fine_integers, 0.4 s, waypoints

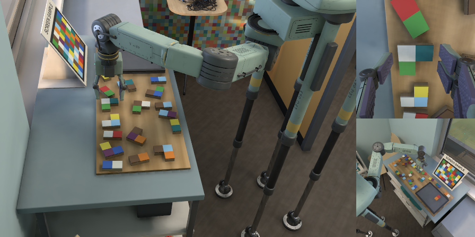R 726 -82 54, 0 0 -100, -99 17 0, 66. Base. Camera 943 936 879, -32 -68 -66, -93 35 9
72599,-8249,5398,-20181,24005,-4,6589,0,0,0

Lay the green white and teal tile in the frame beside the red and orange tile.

72607,-8224,3616,-20169,24014,0,6588,-1,-6,0
